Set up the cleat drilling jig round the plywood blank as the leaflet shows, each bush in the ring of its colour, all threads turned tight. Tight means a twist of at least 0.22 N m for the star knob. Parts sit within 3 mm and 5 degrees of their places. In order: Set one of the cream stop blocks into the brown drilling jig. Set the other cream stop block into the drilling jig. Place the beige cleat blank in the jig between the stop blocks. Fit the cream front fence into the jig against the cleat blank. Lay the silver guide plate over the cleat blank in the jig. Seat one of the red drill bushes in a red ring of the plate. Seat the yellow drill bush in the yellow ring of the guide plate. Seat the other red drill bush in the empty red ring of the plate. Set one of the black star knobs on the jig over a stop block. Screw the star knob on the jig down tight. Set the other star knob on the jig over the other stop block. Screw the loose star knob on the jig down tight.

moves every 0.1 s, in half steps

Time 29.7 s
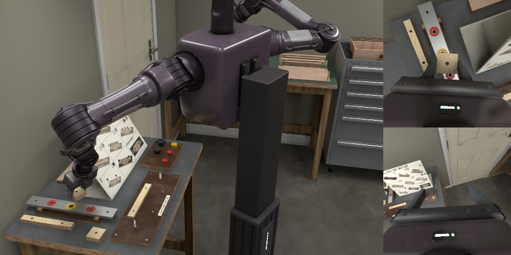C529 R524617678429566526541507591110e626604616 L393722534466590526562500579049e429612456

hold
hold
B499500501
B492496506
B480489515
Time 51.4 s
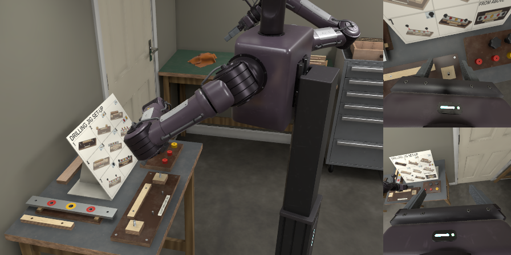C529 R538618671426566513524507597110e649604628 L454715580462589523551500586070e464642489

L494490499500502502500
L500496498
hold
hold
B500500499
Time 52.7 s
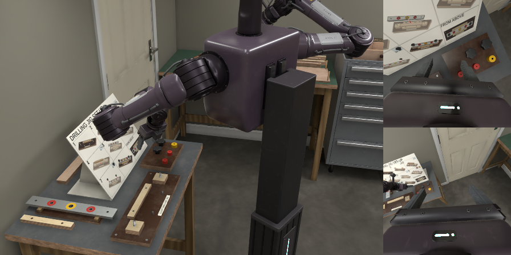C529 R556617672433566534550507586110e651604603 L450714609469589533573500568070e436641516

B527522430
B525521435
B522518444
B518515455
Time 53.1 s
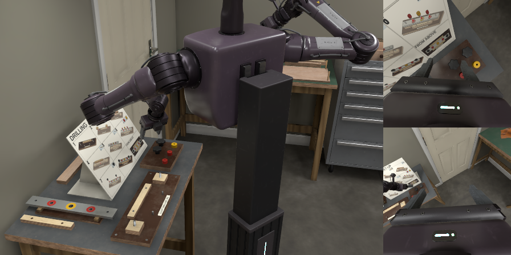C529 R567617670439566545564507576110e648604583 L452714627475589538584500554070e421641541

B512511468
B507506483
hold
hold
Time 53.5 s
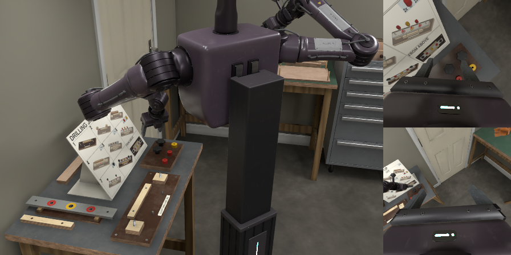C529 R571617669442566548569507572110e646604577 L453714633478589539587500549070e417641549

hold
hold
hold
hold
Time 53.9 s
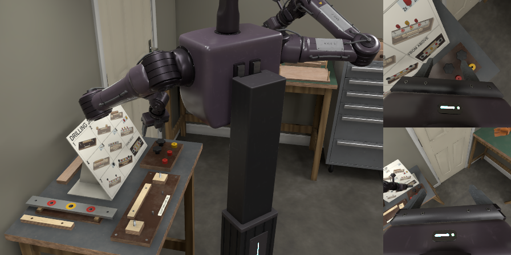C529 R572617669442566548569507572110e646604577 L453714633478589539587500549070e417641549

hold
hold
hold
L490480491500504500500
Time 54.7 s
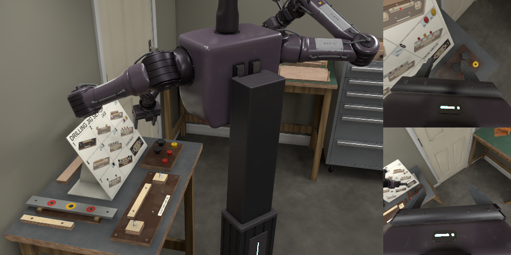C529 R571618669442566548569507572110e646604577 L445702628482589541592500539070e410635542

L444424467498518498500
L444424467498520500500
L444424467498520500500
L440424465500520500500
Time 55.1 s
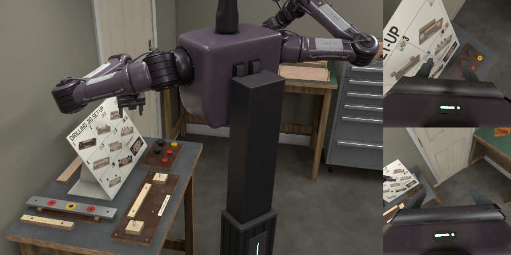C529 R571617669442566548569507572110e646604577 L432685621489590542597500525070e404625530

L436428466500520498500
L432434467498520498500
L426438470498520500500
L421448473498520500500
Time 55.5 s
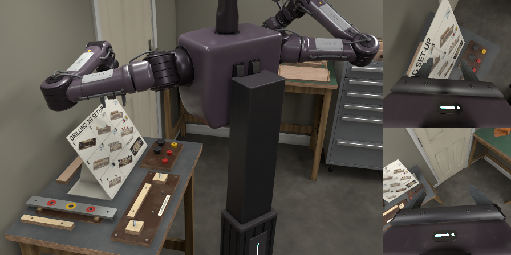C529 R571617669442566548569507572110e646604577 L419672615495590543599500512070e401615516

L413458476498520500500
L408474481498520500500
L404486485500520500500
L401496488500520500500
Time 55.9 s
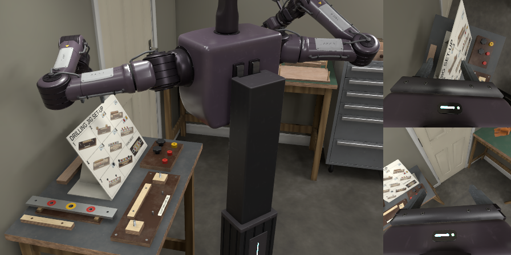C529 R571617669442566548569507572110e646604577 L396666611502591542600500494070e402611510

L401504490498520500500
L409522491498520500500
L419542491498520502500
L438566492500516502500
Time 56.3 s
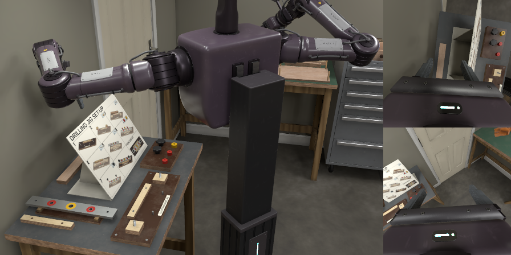C529 R571617669442566548569507572110e646604577 L376672610509591540598500479070e401612515

L458586493500510502500
L479598493
L493600497
L500600498
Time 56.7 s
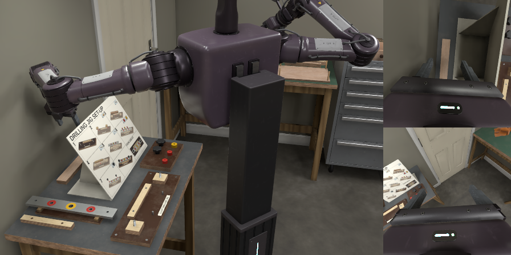C529 R571617669442566548569507572110e646604577 L372694609510591540597500476070e402618518

L502600498
L502598498500500500500
L502598500
L502590500
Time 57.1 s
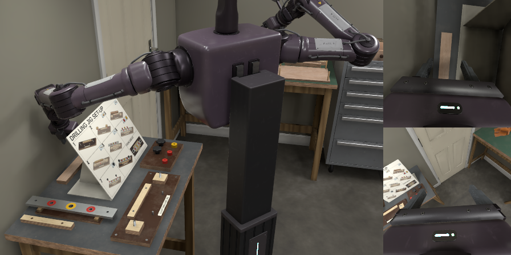C529 R571617669442566548569507572110e646604577 L372714609510591540597500476070e404626523

L502582498
L500566498500500502500
L502552498
L502536498
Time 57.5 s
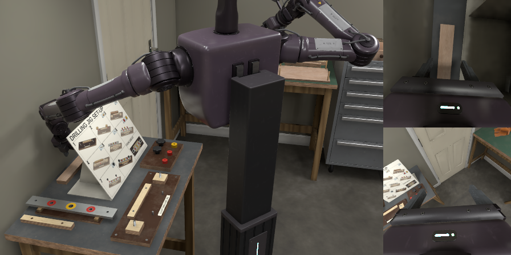C529 R571617669442566548569507572110e646604577 L372730609510591539597500476070e406632529

L502524498
L502512498
L502506498
hold
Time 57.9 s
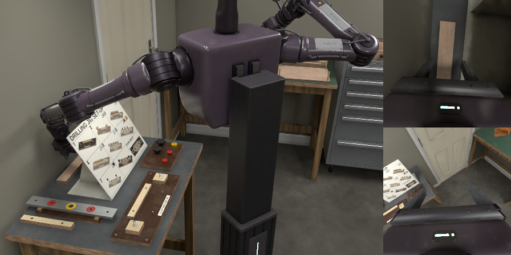C529 R571617669442566548569507572110e646604577 L372733609509591540597500476070e407634531

hold
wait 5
L502504500
L502512500
L504524499
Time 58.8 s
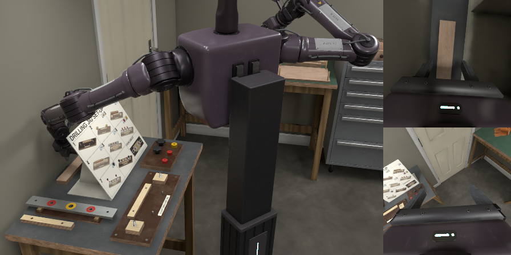C529 R571617669442566548569507572110e646604577 L372735610509591540597500476070e408635532

L502528498
L502522498
L502512500
L502506498
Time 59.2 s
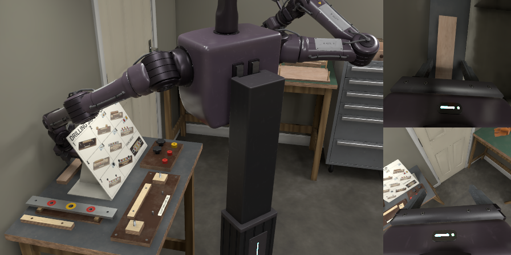C529 R571617669442566548569507572110e646604577 L372740610510591540597500476070e409637535

hold
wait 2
L501500496
L501502496500500500462
hold
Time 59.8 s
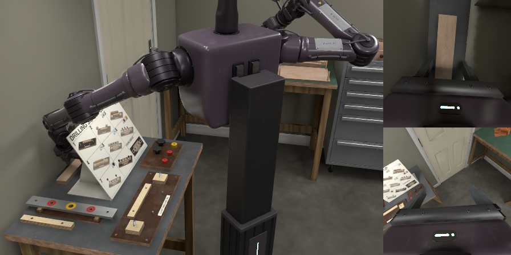C529 R571617669442566548569507572110e646604577 L372740609509591540597500476070e410637535

hold
hold
hold
hold
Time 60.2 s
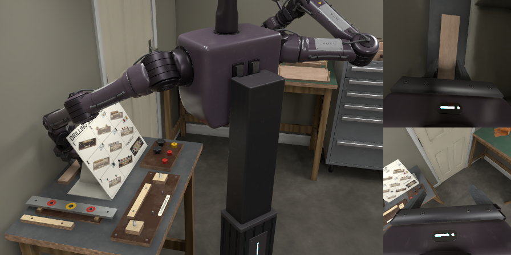C529 R571617669442566548569507572110e646604577 L372741609509591540597500476043e410637535

L502494498
L502476498
L500454498
L502430498
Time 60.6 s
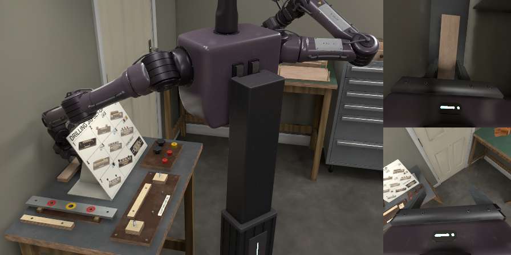C529 R571617669442566548569507572110e646604577 L372736609509591539597500476043e408635532

L502414498
L502402498
L502398500
L502394500
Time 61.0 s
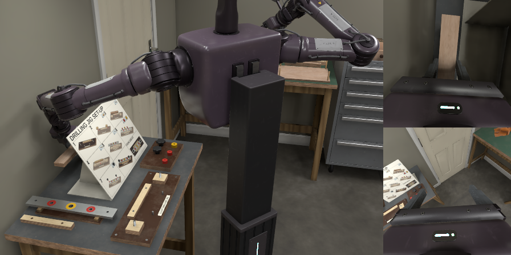C529 R571617669442566548569507572110e646604577 L372719609509591540597501476043e404626523

L502394500
L502396498
L502396498
L504396497
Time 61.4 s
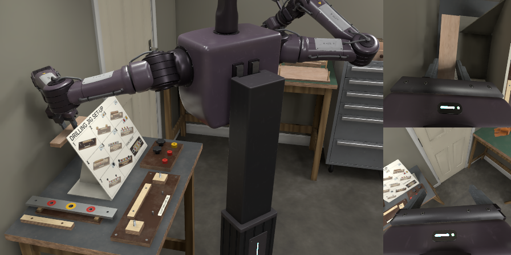C529 R571617669442566548569507572110e646604577 L372693609509591540597501476043e402618518

L506398497
L514398490
L528406483e496460478
L537430476e501464467
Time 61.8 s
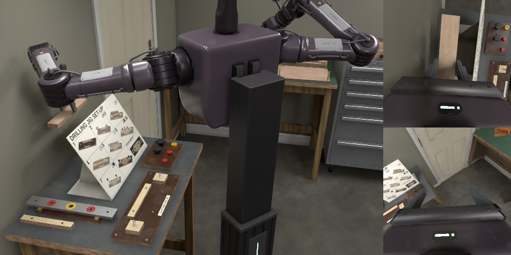C529 R571617669442566548569507572110e646604577 L374673608509591540597501476043e401610514

L542456471
L537474476
L526482484
L516488489
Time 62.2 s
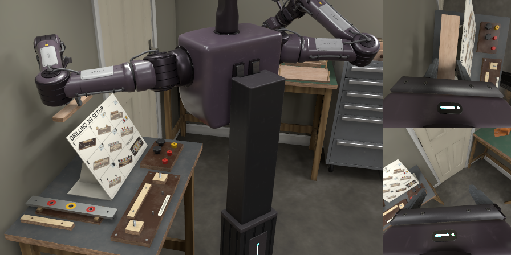C529 R571617669442566548569507572110e646604577 L382664603509591540597501476043e402607507

L509492494
L506496497
hold
hold
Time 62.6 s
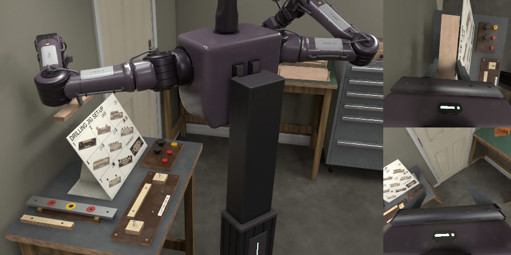C529 R571617669442566548569507572110e646604577 L383663602509591539597500476043e402607506

B499500500
B494498500
B483494500
B470490500
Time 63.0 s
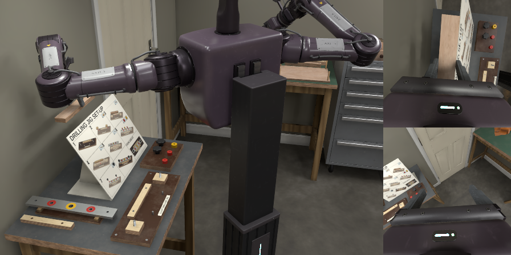C529 R572618668442566548569507572110e649604575 L385664601510591539597500476043e404607504

B459486499
B451484499
B444482499
B441481499
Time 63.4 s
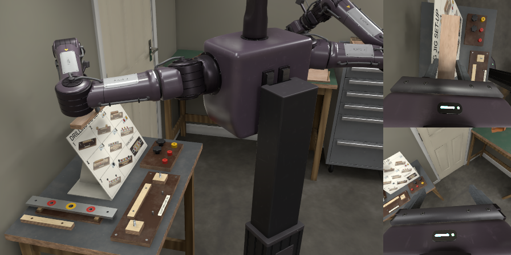C529 R594617650442565549569507572110e665605559 L406663583509591540597500476043e421607489

B442480499
B445481500
B449483500
B456486499
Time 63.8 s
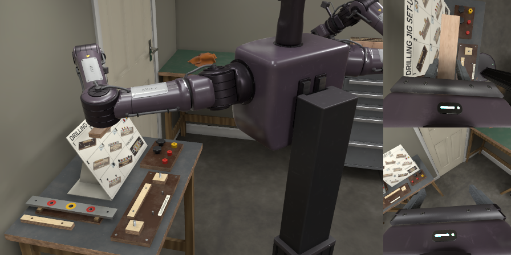C529 R613617634442566549569507572110e685604544 L425663568510591539597500476043e441607474

B466489499
B477492500
B489496500
hold
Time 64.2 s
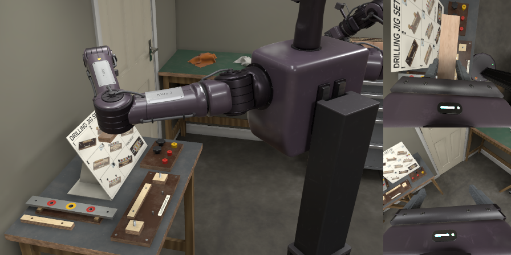C529 R621617627442565549569507572110e694604536 L433663561509591540597501476043e450607466

hold
hold
hold
hold
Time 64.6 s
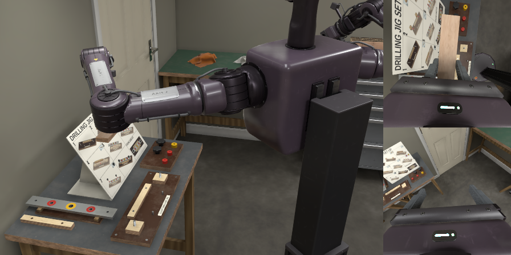C529 R619618629443566549569507572110e694604536 L431664563510591539597500475043e449607467

hold
hold
hold
hold
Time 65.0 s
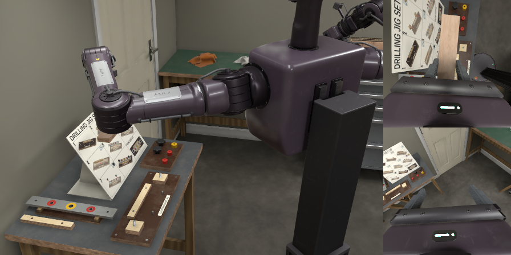C529 R620617628442566549569507572110e694604536 L432663562510591539597500476043e450607466

L507518495
L518536485
L525550478
L530562475
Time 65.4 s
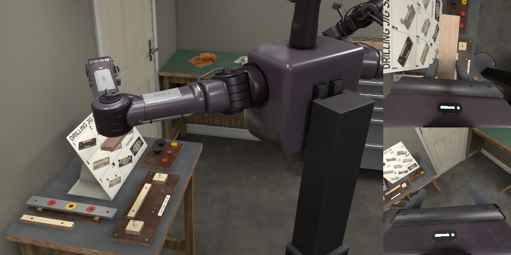C529 R620617629442566549569507572110e694604536 L435672560510591539597500475043e451608463

L532574474
L533580476
L535582476
L534582474
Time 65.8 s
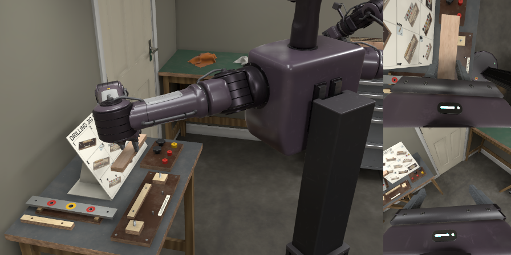C529 R620617629442566549569507572110e694604536 L443691554510591539597500476043e452609457

L534580472
R503498495 L534580472500498500500
L536582472
L534580474
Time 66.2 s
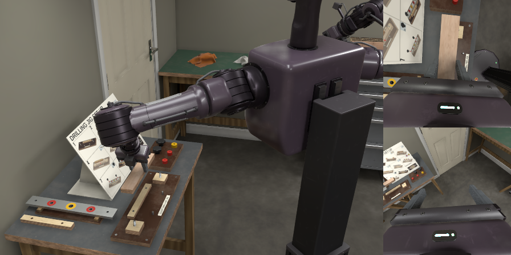C529 R620617628442566549569507572110e694604536 L450709549510591539597500476043e453611455

L531574477
L529566479
L523556482
L518544487
